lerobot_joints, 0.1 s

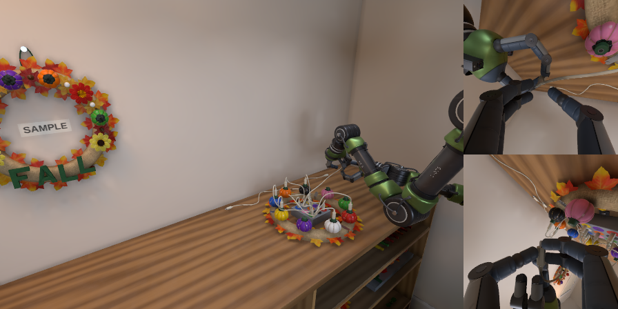R joints -30 -9 110 -83 -23 -49, 573 36 158, 75 59 -30, -64 52 -56, 5, tips 0 -12 128, 12 10 130, -12 11 130. L joints -9 15 118 2 -100 -102, 570 48 197, 18 -69 -70, 61 64 -47, 22, tips 0 20 145, 12 -19 146, -12 -19 146. Torso joints 612. Base. Camera -89 1071 630, 81 -50 -31, -53 -85 -3
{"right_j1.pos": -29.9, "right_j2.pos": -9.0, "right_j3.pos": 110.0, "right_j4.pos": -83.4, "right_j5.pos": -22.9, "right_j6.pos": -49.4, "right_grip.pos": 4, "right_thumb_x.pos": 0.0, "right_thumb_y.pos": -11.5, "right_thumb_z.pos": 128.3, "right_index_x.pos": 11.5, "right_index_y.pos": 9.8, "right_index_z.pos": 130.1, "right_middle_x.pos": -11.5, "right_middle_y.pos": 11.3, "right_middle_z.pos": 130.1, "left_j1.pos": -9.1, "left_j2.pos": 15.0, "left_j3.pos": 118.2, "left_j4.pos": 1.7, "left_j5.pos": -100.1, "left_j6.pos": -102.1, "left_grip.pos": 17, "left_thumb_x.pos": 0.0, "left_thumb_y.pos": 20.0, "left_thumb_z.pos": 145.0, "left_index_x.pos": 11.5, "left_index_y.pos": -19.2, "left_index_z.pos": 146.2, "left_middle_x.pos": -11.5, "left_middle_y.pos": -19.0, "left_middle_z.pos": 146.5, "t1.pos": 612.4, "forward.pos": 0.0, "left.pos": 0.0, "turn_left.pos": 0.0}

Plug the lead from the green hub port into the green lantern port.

{"right_j1.pos": -29.9, "right_j2.pos": -8.9, "right_j3.pos": 109.9, "right_j4.pos": -83.6, "right_j5.pos": -22.9, "right_j6.pos": -49.3, "right_grip.pos": 0, "right_thumb_x.pos": 0.0, "right_thumb_y.pos": -3.8, "right_thumb_z.pos": 123.6, "right_index_x.pos": 11.5, "right_index_y.pos": 4.8, "right_index_z.pos": 127.3, "right_middle_x.pos": -11.5, "right_middle_y.pos": 2.2, "right_middle_z.pos": 125.1, "left_j1.pos": -10.3, "left_j2.pos": 14.2, "left_j3.pos": 118.5, "left_j4.pos": -0.6, "left_j5.pos": -99.6, "left_j6.pos": -102.5, "left_grip.pos": 1, "left_thumb_x.pos": 0.0, "left_thumb_y.pos": 12.6, "left_thumb_z.pos": 142.3, "left_index_x.pos": 11.5, "left_index_y.pos": -12.9, "left_index_z.pos": 144.6, "left_middle_x.pos": -11.5, "left_middle_y.pos": -12.7, "left_middle_z.pos": 144.9, "t1.pos": 612.5, "forward.pos": -0.1, "left.pos": 0.0, "turn_left.pos": 0.0}
